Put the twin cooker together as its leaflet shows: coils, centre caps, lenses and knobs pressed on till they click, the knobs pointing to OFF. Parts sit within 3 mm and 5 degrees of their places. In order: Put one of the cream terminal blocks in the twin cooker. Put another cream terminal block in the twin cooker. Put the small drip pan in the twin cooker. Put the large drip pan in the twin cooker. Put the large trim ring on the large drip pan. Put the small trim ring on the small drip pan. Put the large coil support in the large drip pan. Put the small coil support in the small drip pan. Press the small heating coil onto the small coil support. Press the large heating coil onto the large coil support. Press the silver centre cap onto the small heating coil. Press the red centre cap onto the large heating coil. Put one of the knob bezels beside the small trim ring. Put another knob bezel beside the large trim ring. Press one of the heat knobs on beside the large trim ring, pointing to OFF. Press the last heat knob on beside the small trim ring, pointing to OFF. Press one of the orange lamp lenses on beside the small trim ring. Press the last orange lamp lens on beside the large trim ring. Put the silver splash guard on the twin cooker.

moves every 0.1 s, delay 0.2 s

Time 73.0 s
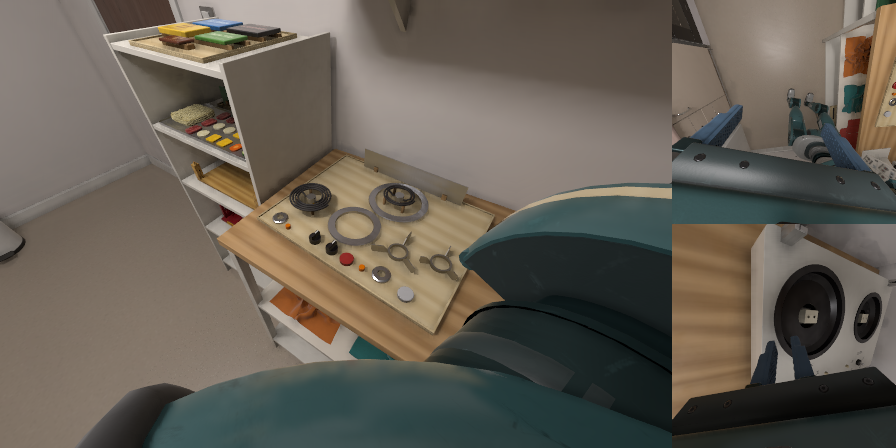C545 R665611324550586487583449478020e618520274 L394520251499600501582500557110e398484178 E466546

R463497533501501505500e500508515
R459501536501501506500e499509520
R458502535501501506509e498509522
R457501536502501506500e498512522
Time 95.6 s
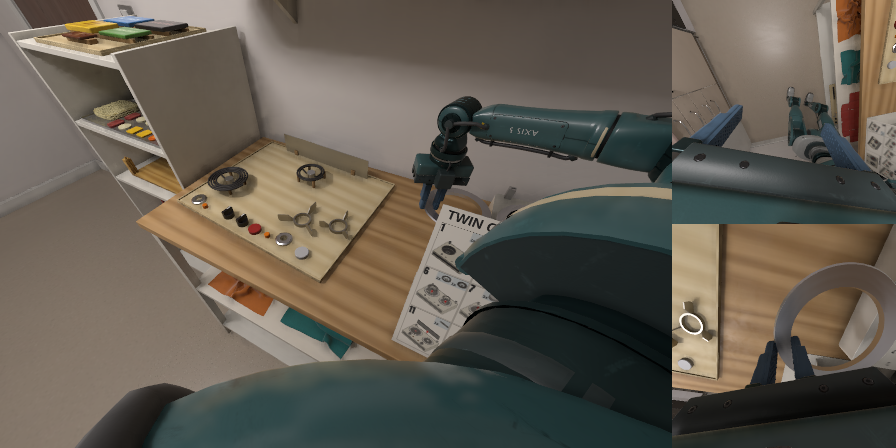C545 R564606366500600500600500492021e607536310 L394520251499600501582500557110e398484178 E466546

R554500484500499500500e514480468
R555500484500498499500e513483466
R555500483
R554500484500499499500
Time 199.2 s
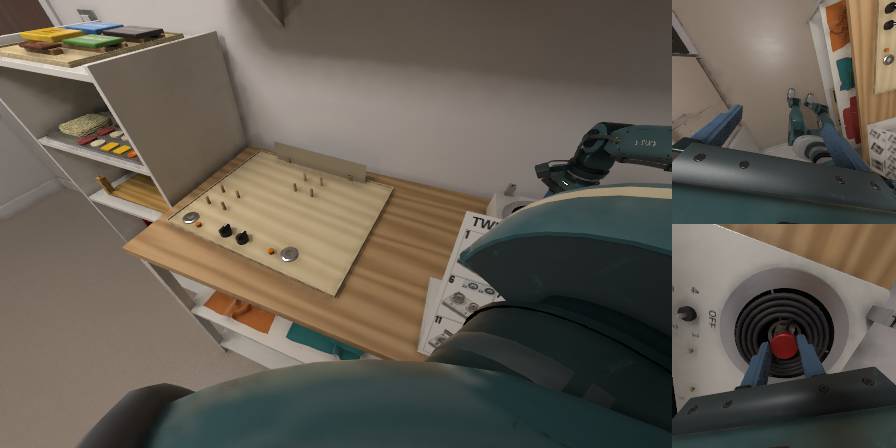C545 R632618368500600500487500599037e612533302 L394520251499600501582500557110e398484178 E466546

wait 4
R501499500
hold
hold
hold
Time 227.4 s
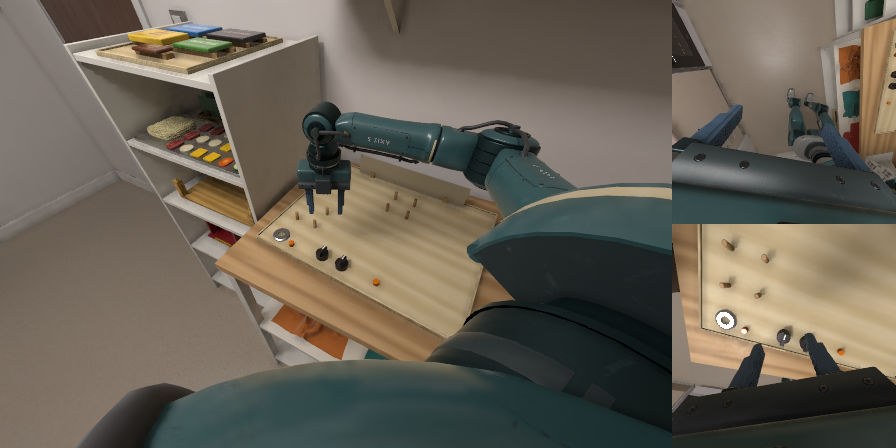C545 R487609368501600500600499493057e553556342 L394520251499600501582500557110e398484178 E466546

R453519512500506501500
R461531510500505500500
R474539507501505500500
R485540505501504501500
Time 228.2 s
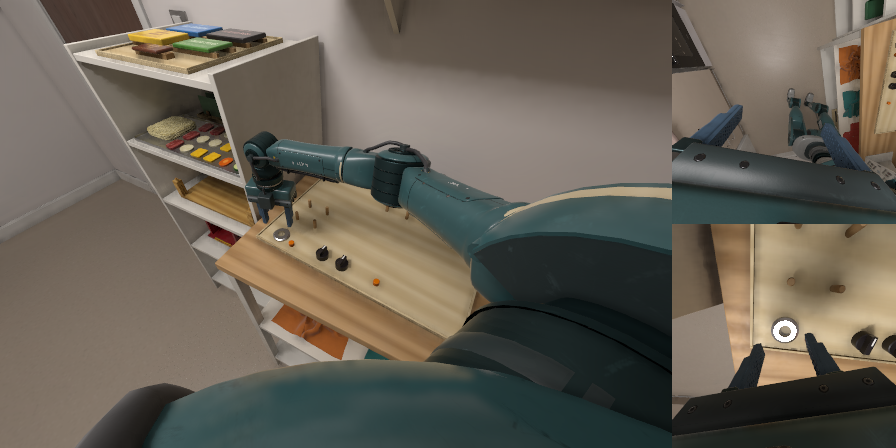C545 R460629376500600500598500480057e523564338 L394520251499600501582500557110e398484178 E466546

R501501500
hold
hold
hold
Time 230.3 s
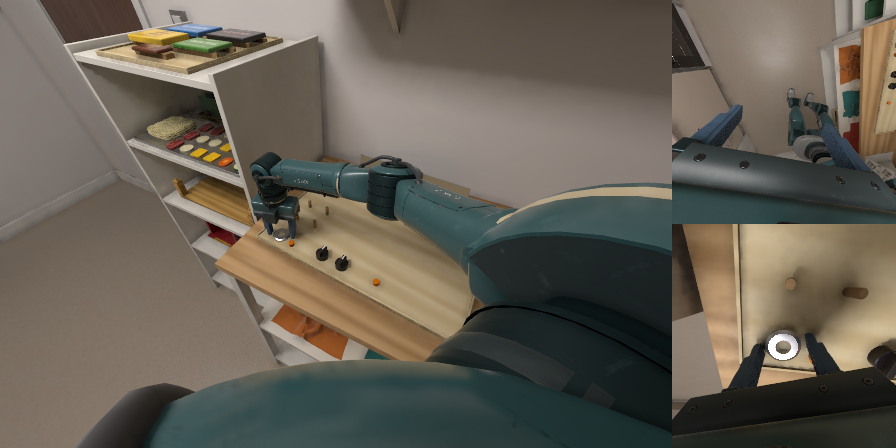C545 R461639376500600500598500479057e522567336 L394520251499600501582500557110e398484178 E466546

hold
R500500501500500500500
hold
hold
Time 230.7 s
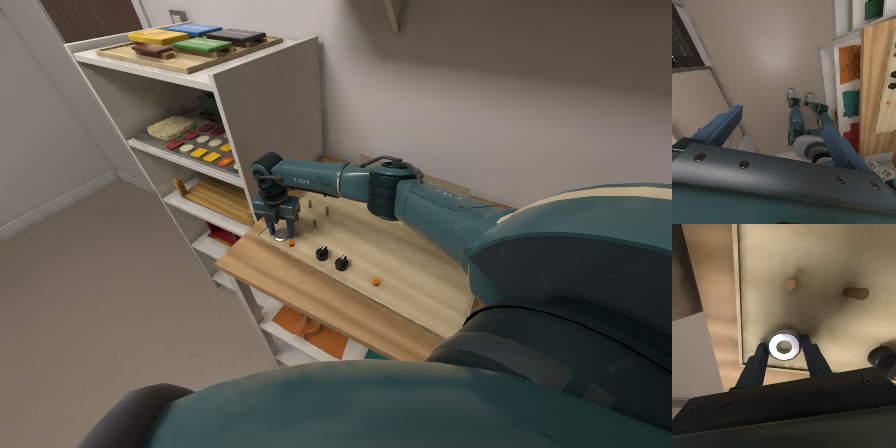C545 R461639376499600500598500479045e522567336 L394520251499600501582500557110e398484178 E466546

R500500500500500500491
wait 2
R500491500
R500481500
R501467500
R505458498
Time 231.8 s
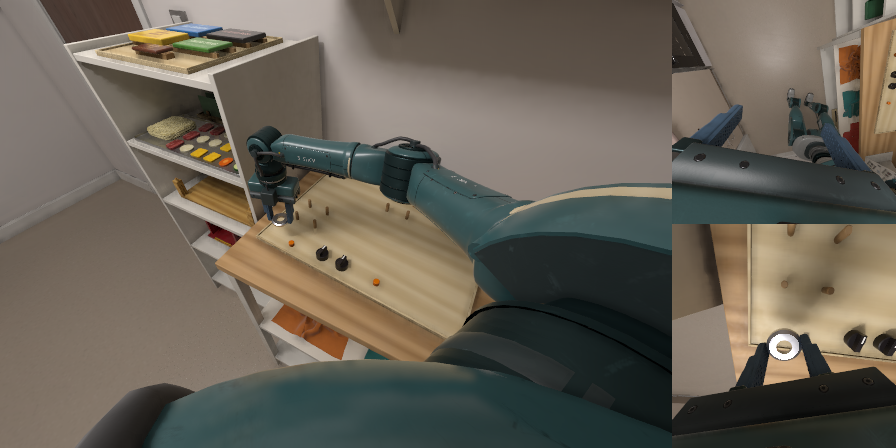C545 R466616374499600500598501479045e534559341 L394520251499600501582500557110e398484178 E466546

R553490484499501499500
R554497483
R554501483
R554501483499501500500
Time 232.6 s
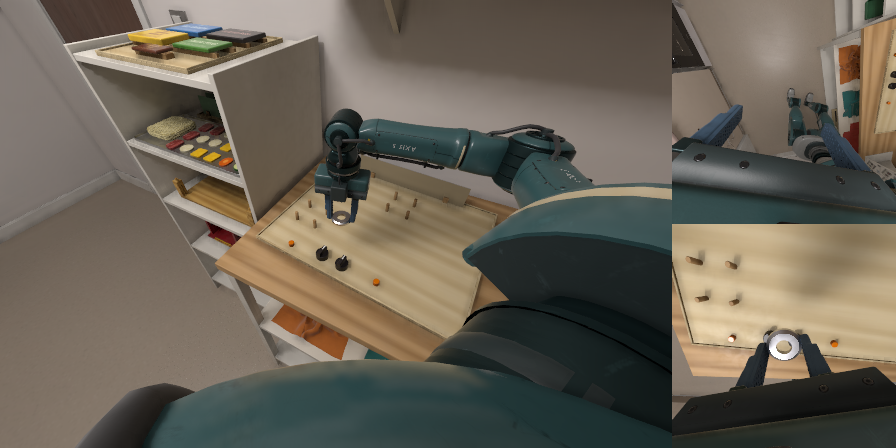C545 R511610360499600500597501477045e581553333 L394520251499600501582500557110e398484178 E466546

R555501483499501499500
R555500484
R554500484500501500500
R554500483500501500500
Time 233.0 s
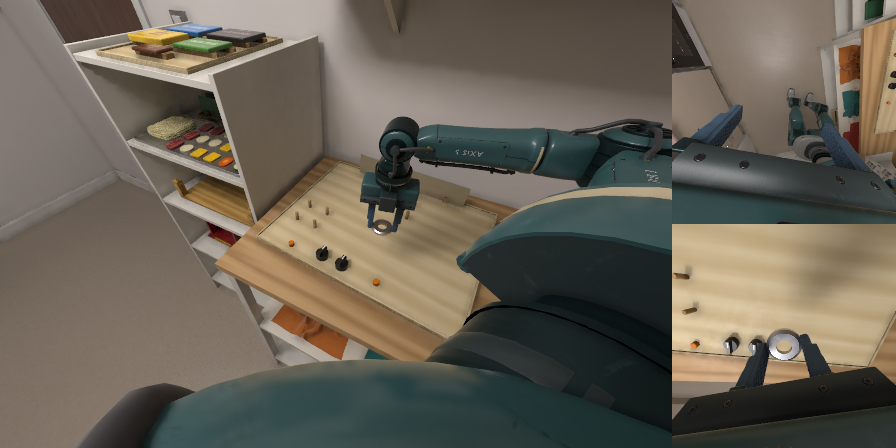C545 R532610354500600500597500476045e600543319 L394520251499600501582500557110e398484178 E466546

R555500483e525469458
R554500483499501500500e521470457
R554500484e517472456
R555500484500501500500
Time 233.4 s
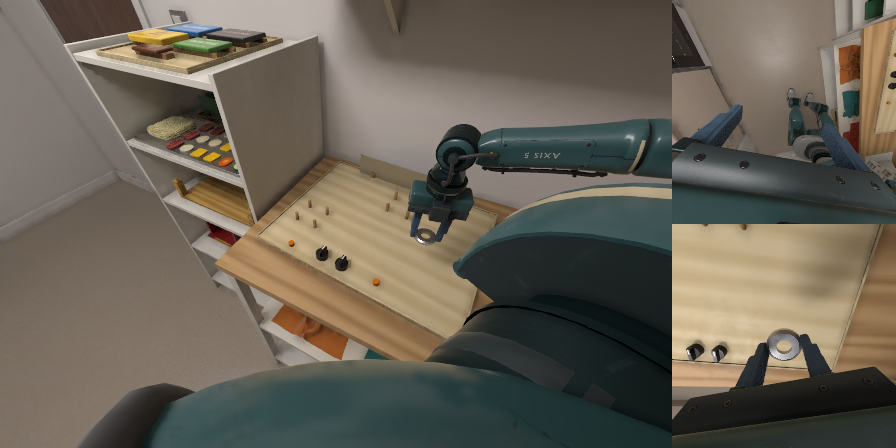C545 R555609346500600500597500475045e612528300 L394520251499600501582500557110e398484178 E466546

R554501483
R554500483500501499500
R554500484500501499500e504484463
R554500483500501500500
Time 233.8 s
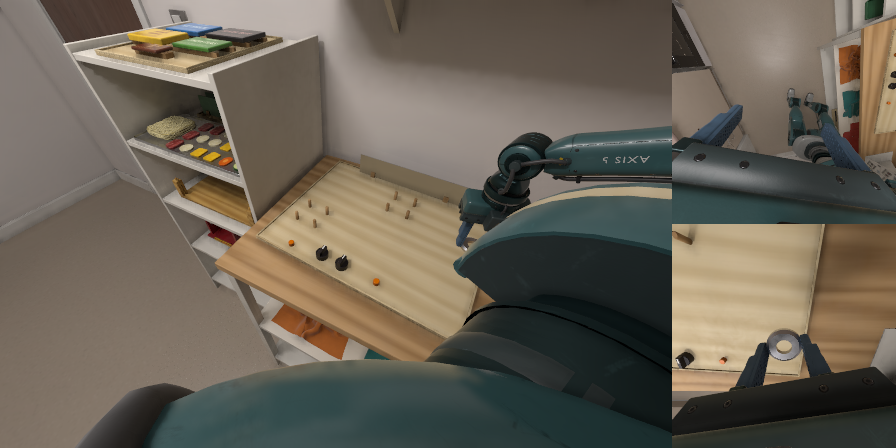C545 R578610339500600500596500474045e616518283 L394520251499600501582500557110e398484178 E466546

R554500482500501500500
R554500482
R553500482500501500500e500498474
R553500481e500501476
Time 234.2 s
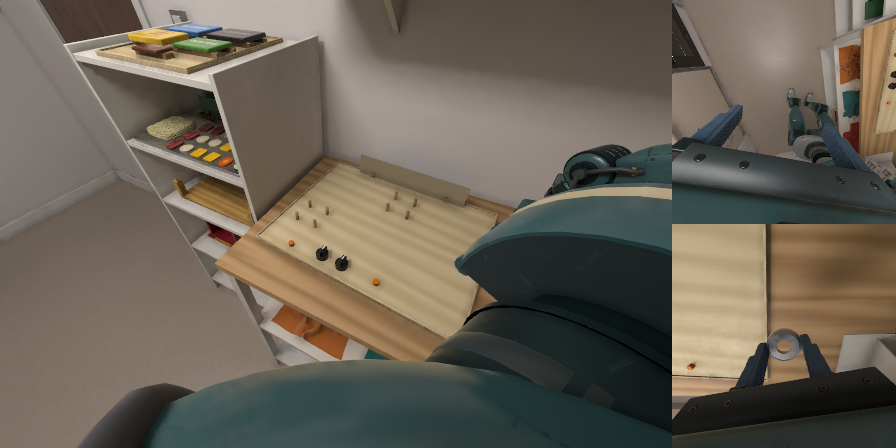C545 R605610330500600500596500472045e616513269 L394520251499600501582500557110e398484178 E466546

R553500479500501499500e500503478
R553500479500501499500e500505481
R552500479e501508484
R551500478e501510486
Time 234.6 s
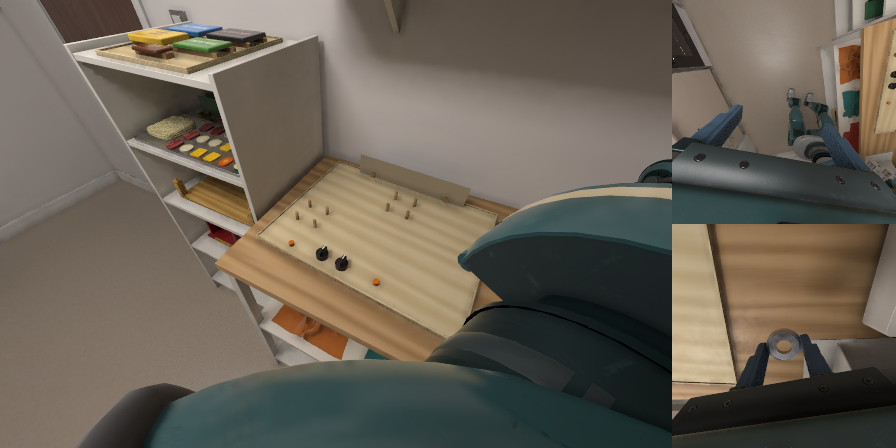C545 R628610321500600500596500470045e616515259 L394520251499600501582500557110e398484178 E466546

R552500477500501499500e502512489
R552500477
R551500477
R551500476500501500500
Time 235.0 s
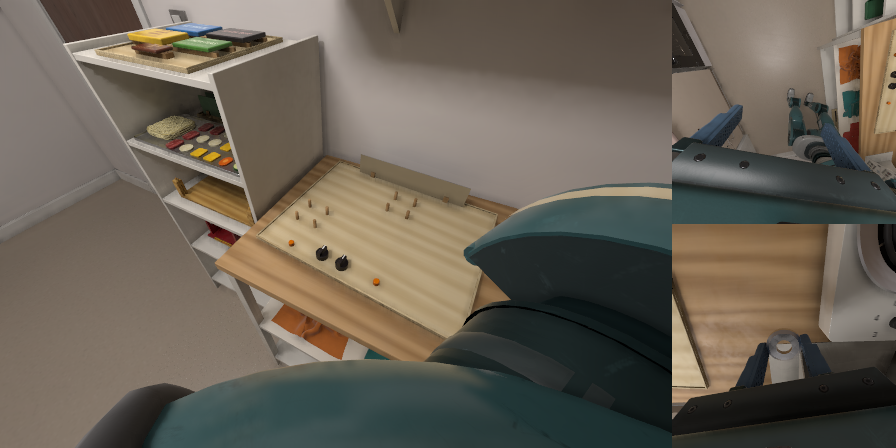C545 R650610312500600500595500469045e617520254 L394520251499600501582500557110e398484178 E466546

R551500476
R551500477
R547500479
R540502482
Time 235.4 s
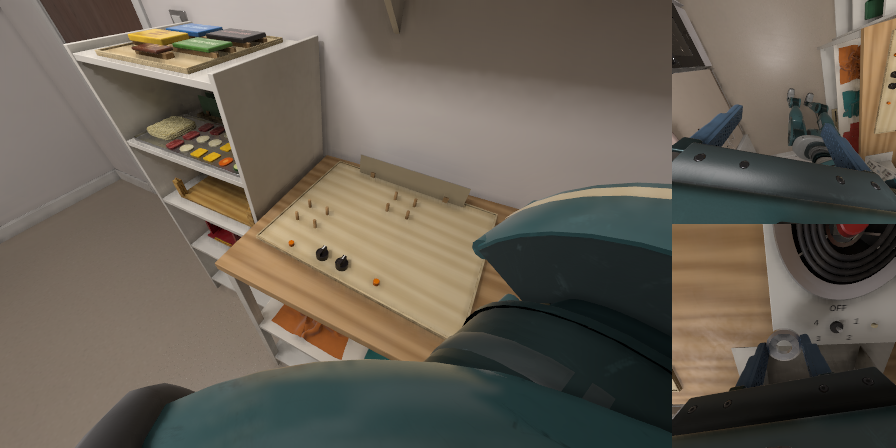C545 R669610302499600500595501469045e619528256 L394520251499600501582500557110e398484178 E466546

R525507489
R511511496
R503508499
R500503500500501499500
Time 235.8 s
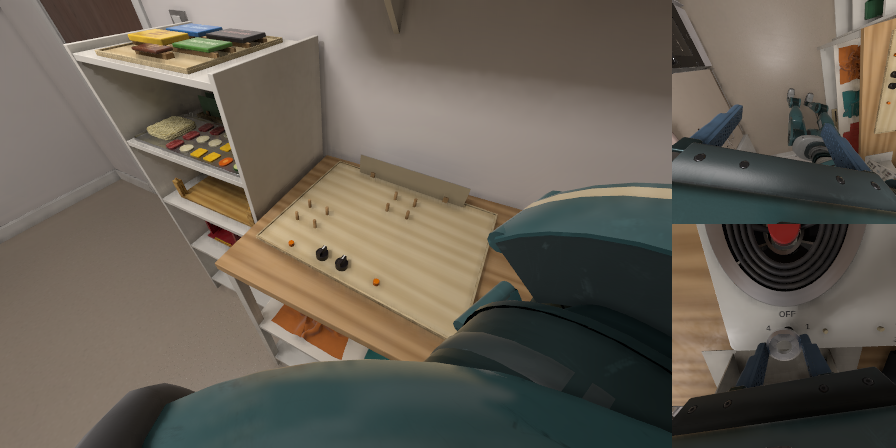C545 R683612296499600500595501468045e620536262 L394520251499600501582500557110e398484178 E466546

hold
R500500500500500500500
R500500501
hold
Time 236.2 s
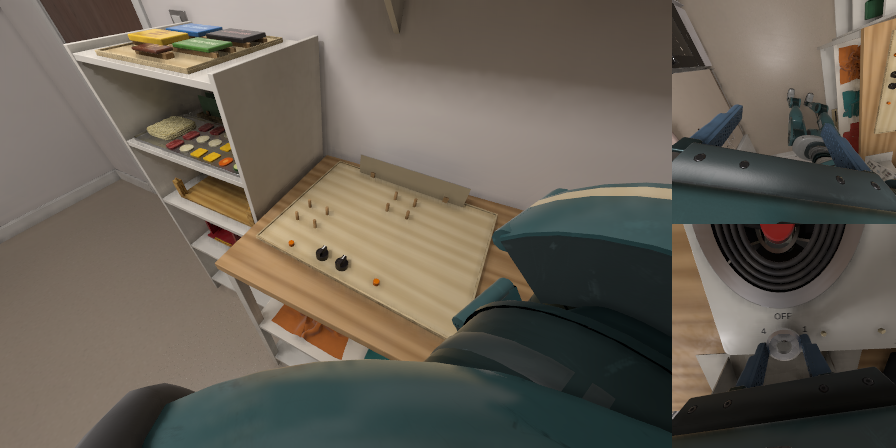C545 R684613295500600500595500468045e620537262 L394520251499600501582500557110e398484178 E466546

hold
hold
R500505500
R501510501
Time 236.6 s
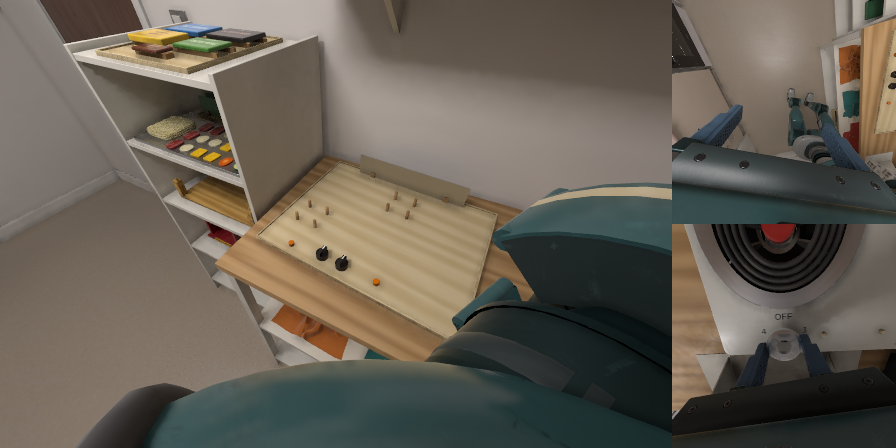C545 R684613296500600500595500468045e620537262 L394520251499600501582500557110e398484178 E466546

R501511501
R500509500
R500506500
R500502500
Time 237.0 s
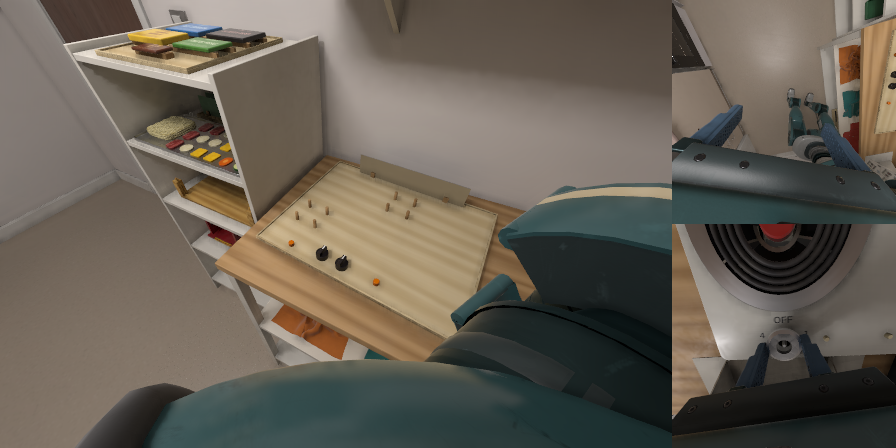C545 R684618296500600500595500468045e620540263 L394520251499600501582500557110e398484178 E466546

hold
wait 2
R500502499
R500504499
R500505500
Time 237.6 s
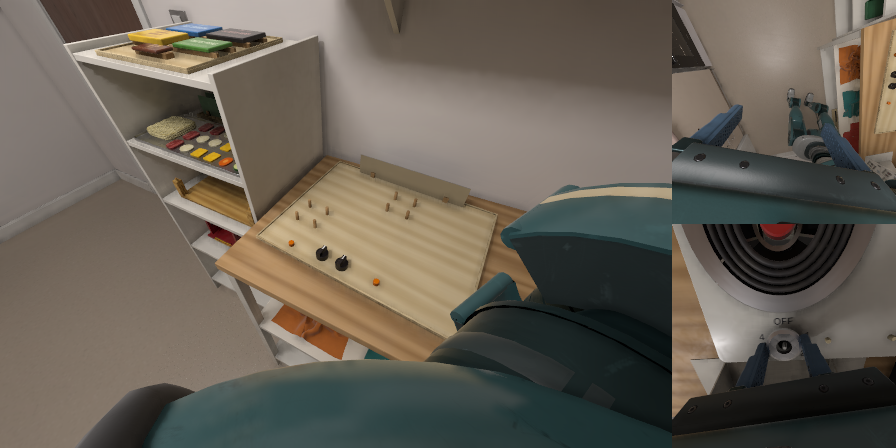C545 R684618296500600500595500468045e620540264 L394520251499600501582500557110e398484178 E466546

R500505500
R500505500
R500505500
hold
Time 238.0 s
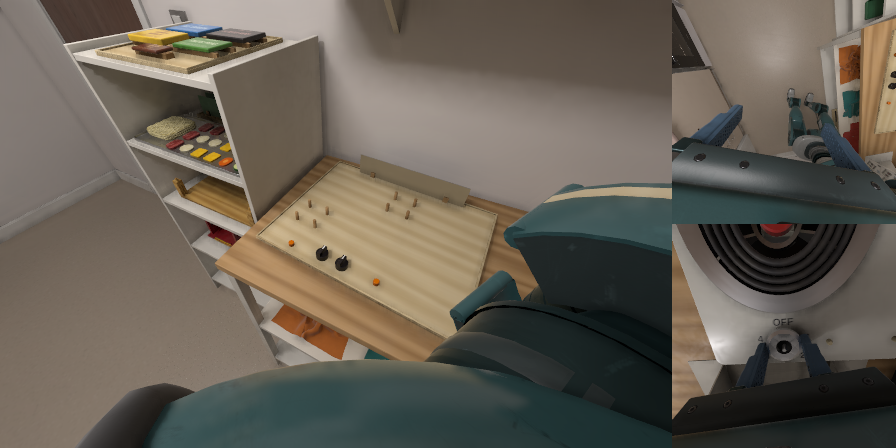C545 R684620295500600500595500468045e620542264 L394520251499600501582500557110e398484178 E466546

R500501500
hold
hold
R500501500500500500514
R500501500500500500512
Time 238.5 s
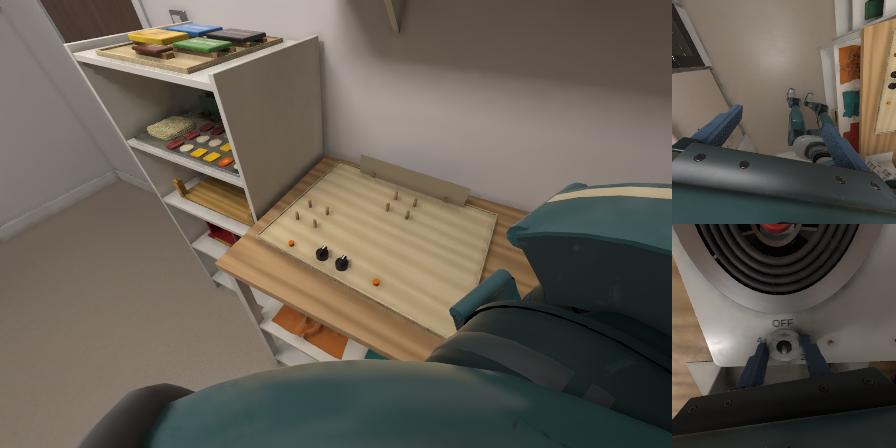C545 R684621296500600500595500468045e620542264 L394520251499600501582500557110e398484178 E466546

hold
hold
R500495500
R500487500
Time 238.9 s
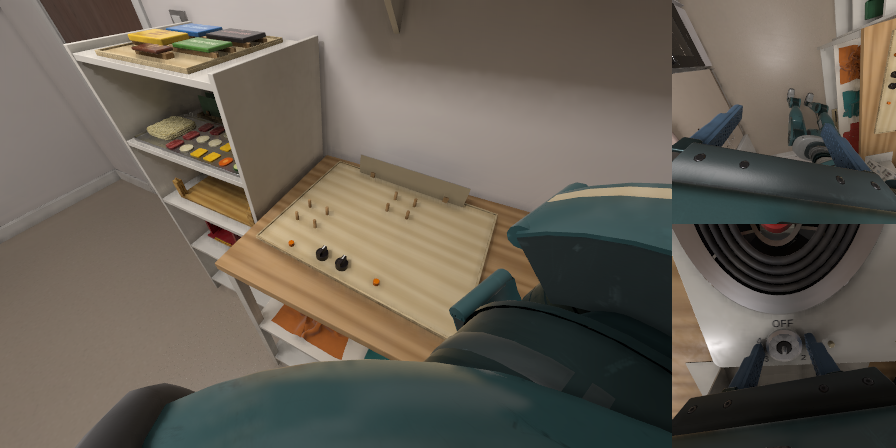C545 R684622296500600500595500468057e620542264 L394520251499600501582500557110e398484178 E466546

R495478502
R486469506e498473482
R485472506500501500500
R492486503
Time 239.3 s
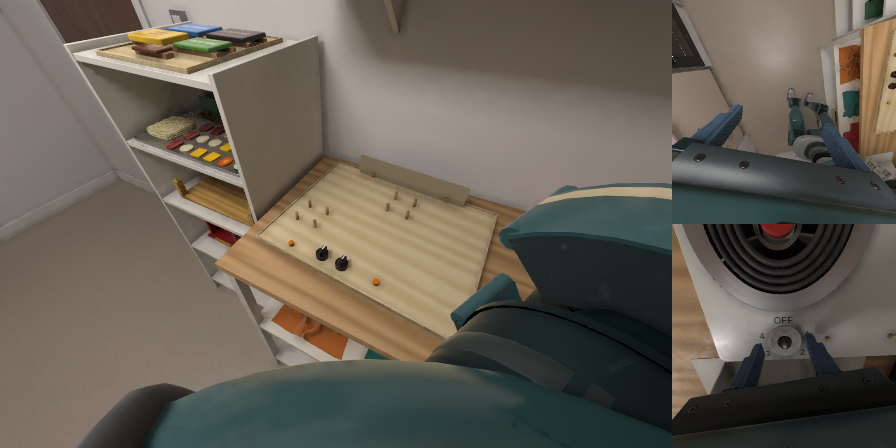C545 R681613297500600500595500468057e620535260 L394520251499600501582500557110e398484178 E466546

hold
hold
hold
hold
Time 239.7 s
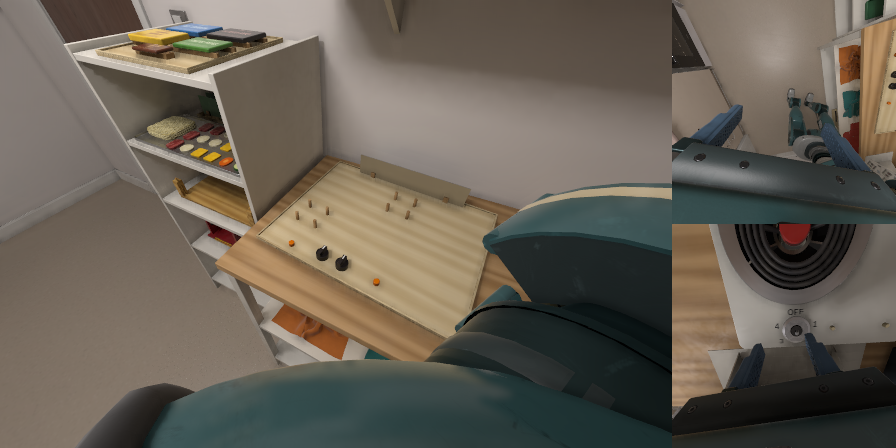C545 R679609298500600500595500467057e619531258 L394520251499600501582500557110e398484178 E466546

R478500510
R457499519500501500500
R447498523
R447499523500502500465
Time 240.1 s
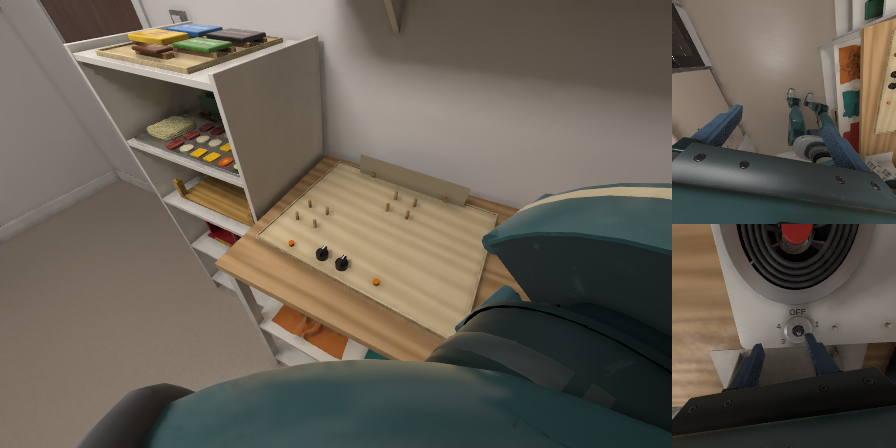C545 R673609301500600500595500467057e618526255 L394520251499600501582500557110e398484178 E466546

R447500523e496483498
R447500523500502501500
R449500522500502501500
R448500522500502501500
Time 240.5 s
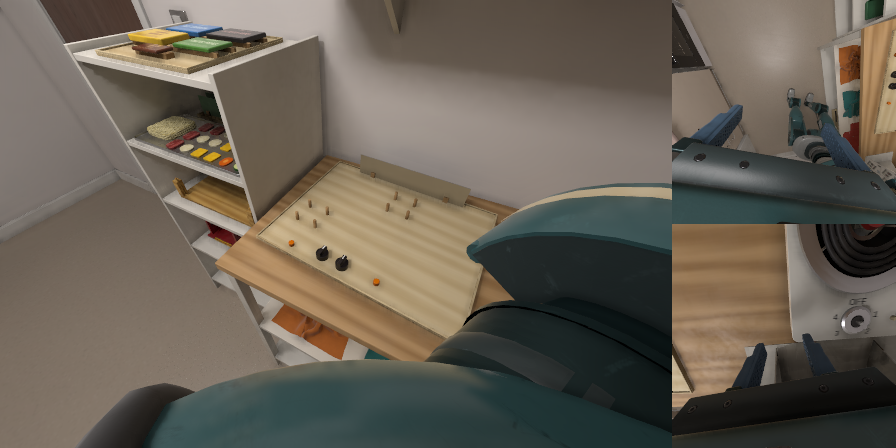C545 R647609312500600500594500465037e616518254 L394520251499600501582500557110e398484178 E466546

R447500523500502500500e498489514
R448500523500502500500
R449500523500502501500
R449500523500502501500
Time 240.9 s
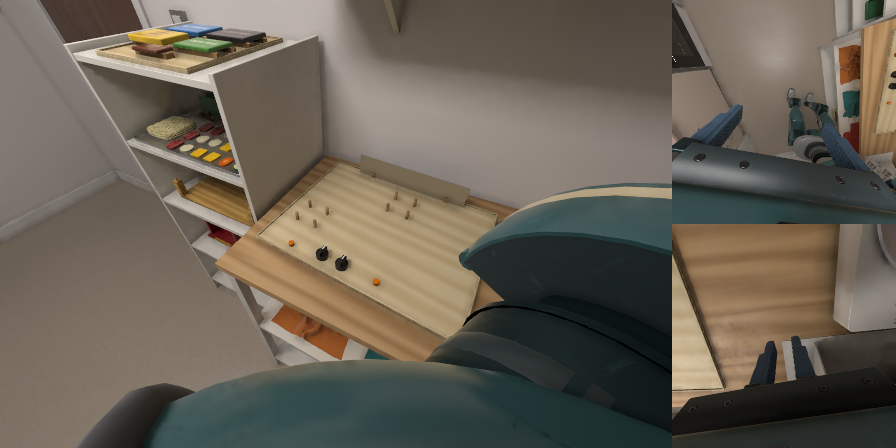C545 R628609321501600500593499462022e615512260 L394520251499600501582500557110e398484178 E466546

R448500523500502500500e501501524
R447500523500503500500
R448500522
R448500521500502501500
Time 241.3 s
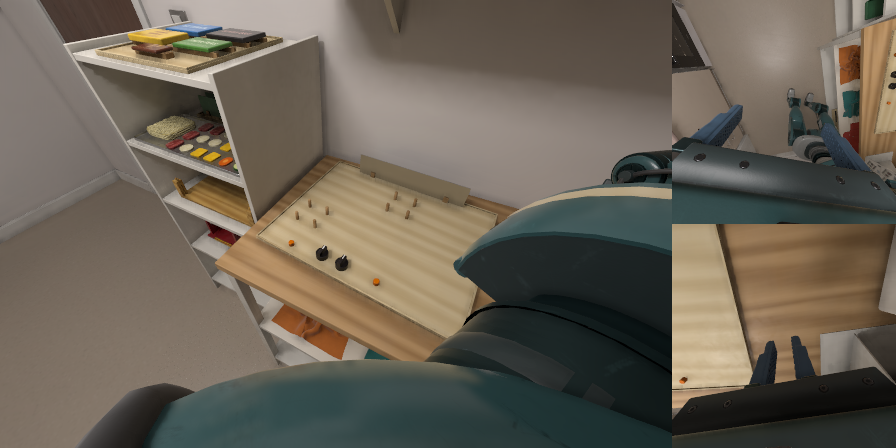C545 R602609332501600500591499459022e615512271 L394520251499600501582500557110e398484178 E466546

R447500520500502501500
R447500518500503500500
R446500516e496523537
R445500515500502500500e495528537
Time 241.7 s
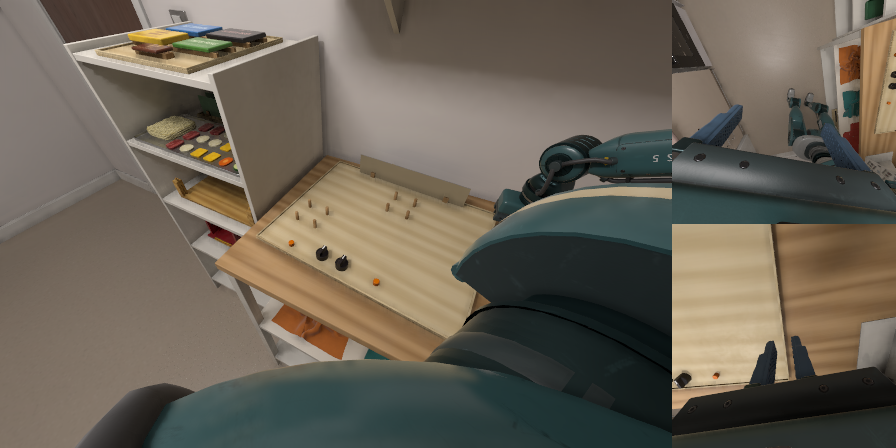C545 R580609341500600500590500456022e614516286 L394520251499600501582500557110e398484178 E466546

R444500514500502501500
R445500511500502501500
R445500508500502500500
R443500506500502500500
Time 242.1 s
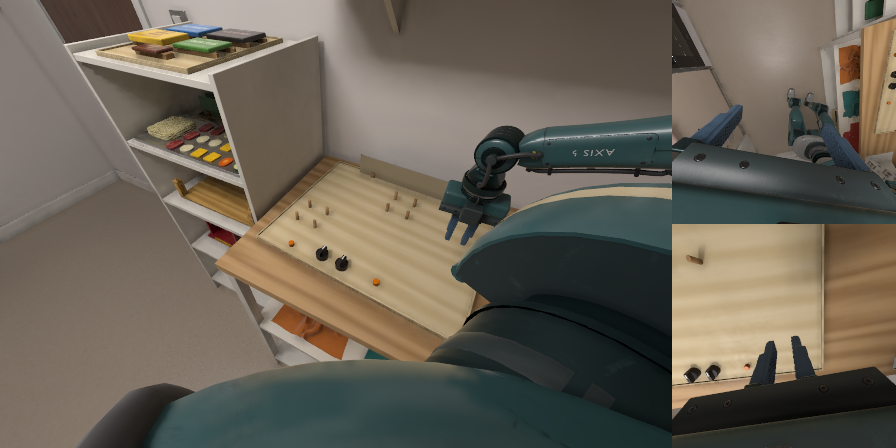C545 R559609346500600500589500454022e611529303 L394520251499600501582500557110e398484178 E466546

R443500504500502500500
R443500503500502500500
R444500502500502500500
R443502501
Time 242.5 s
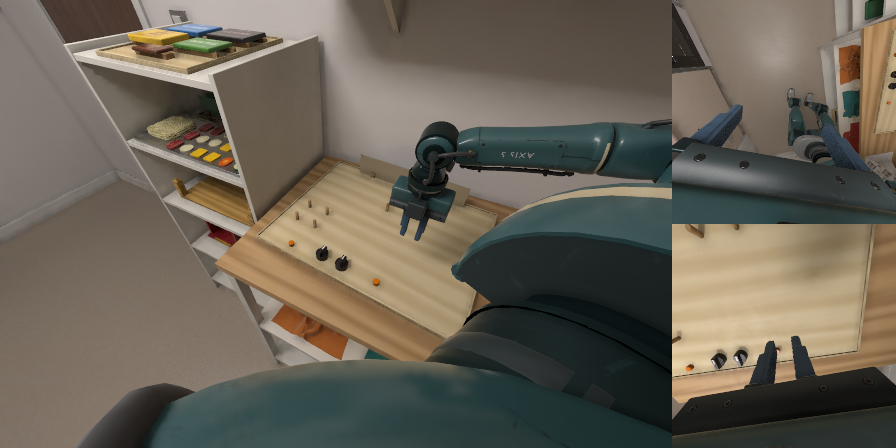C545 R531609349501600500587499451022e599544320 L394520251499600501582500557110e398484178 E466546

R446510501500501500500
R452521500500502500500e459523522
R465532500e469520513
R480536501501501501500
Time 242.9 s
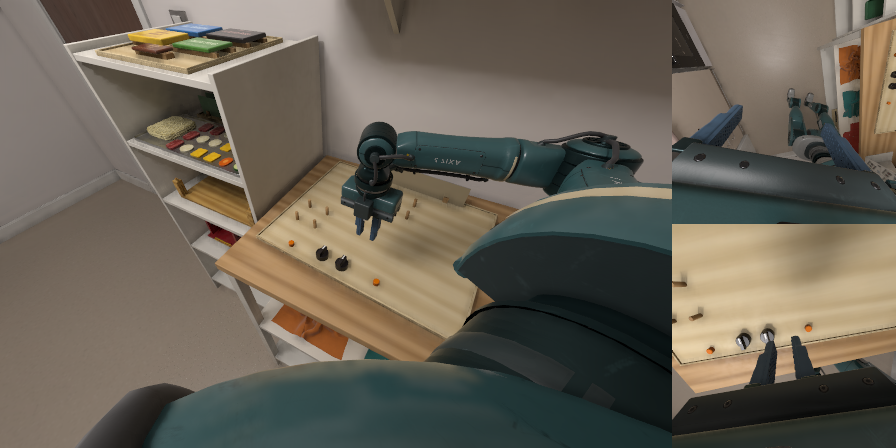C545 R508613349501600499586499448022e581557332 L394520251499600501582500557110e398484178 E466546

R492531500
R498522500
R499511500
R500503500500500500500
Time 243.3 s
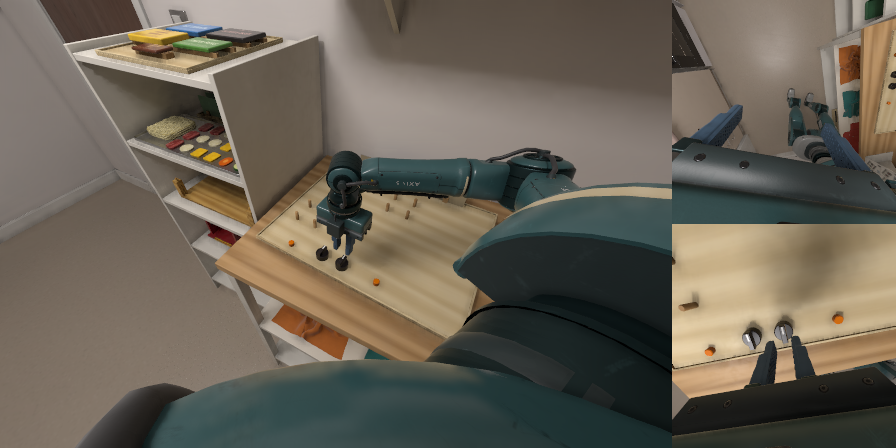C545 R503625349500600500585500448022e575563333 L394520251499600501582500557110e398484178 E466546

hold
hold
hold
hold
hold
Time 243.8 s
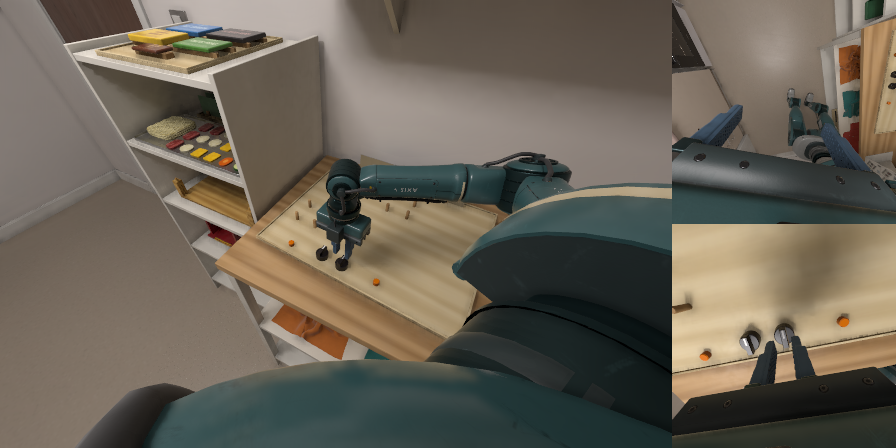C545 R503627349500600500585500448022e575564333 L394520251499600501582500557110e398484178 E466546

R500505499
R500510499
R500514499
R500515500500501501500
R500513500
R500509500
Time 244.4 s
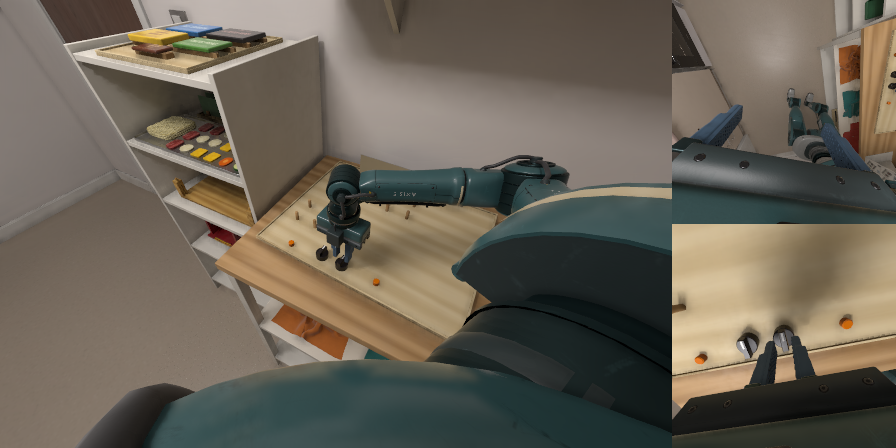C545 R503632349500600500585500447022e575566332 L394520251499600501582500557110e398484178 E466546

R499505500
hold
hold
R500500500500500500478
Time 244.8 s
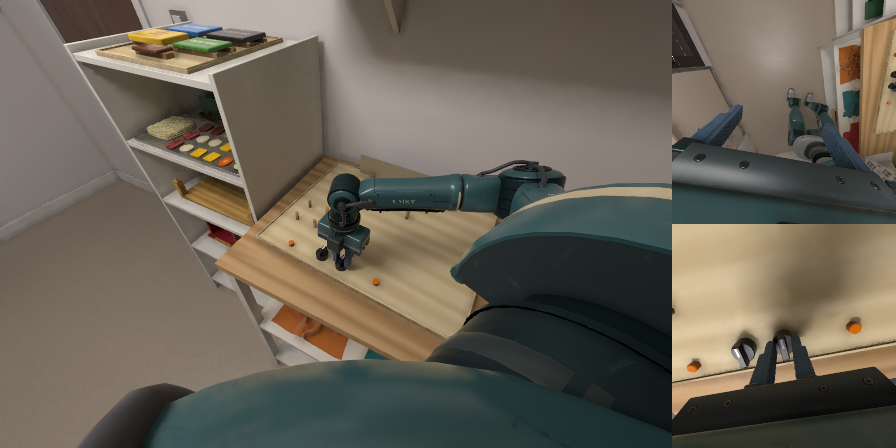C545 R503635349500600500585500447022e575567332 L394520251499600501582500557110e398484178 E466546

hold
hold
hold
hold
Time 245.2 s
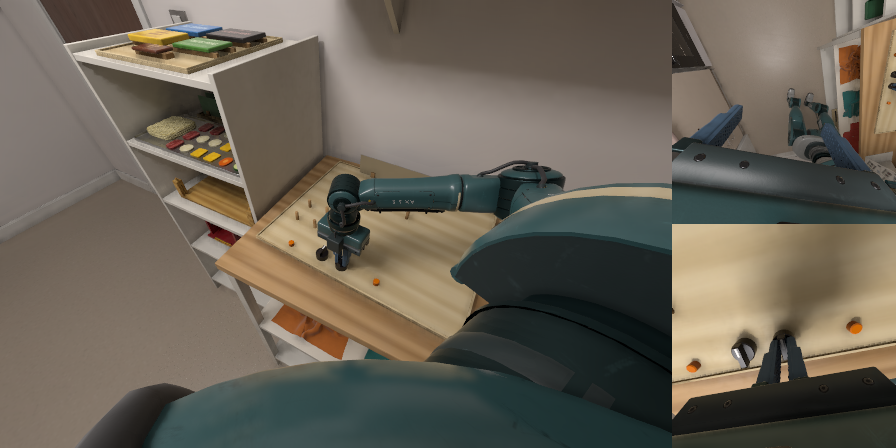C545 R503635349500600500585500447009e575567332 L394520251499600501582500557110e398484178 E466546

hold
R500492500
R500482500
R501469500
R504460500
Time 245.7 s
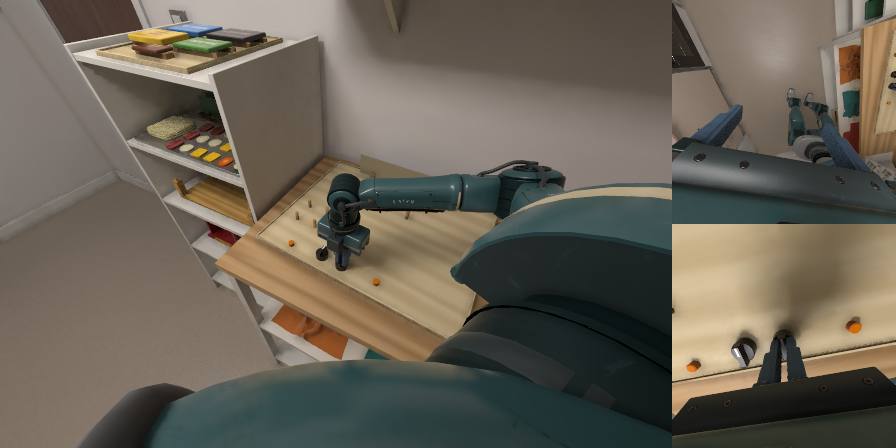C545 R503633349499600500585500447009e575565332 L394520251499600501582500557110e398484178 E466546

R512455500
R522456499500499499500
R535465499
R545476500
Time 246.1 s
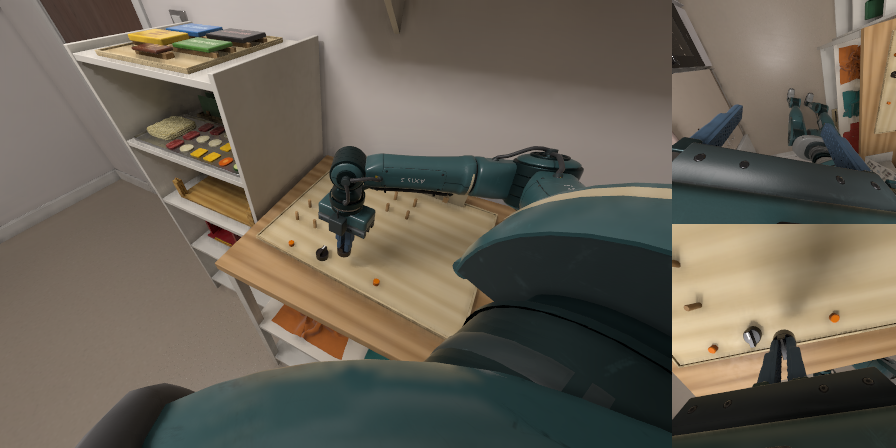C545 R508613349500600500585501447009e581558332 L394520251499600501582500557110e398484178 E466546

R550487499
R552495499
R554499499500499500500
R554500498
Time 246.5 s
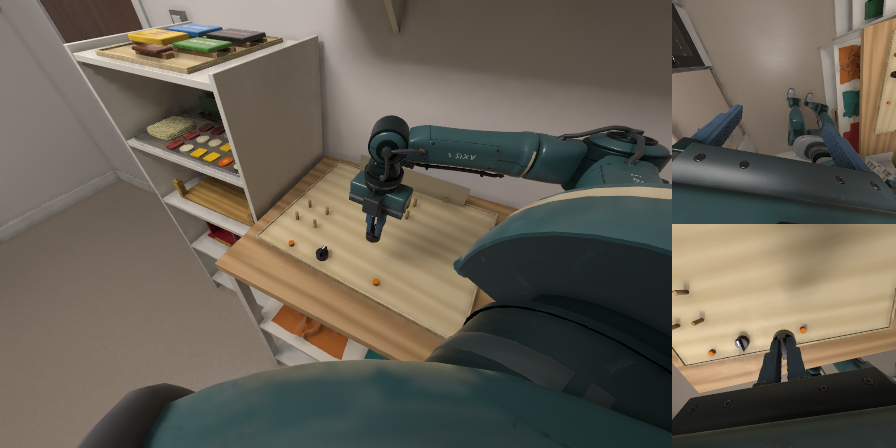C545 R529606348500600500585500448009e598545321 L394520251499600501582500557110e398484178 E466546

R554500497
R553500495
R553500493e517469461
R554500490e514473460
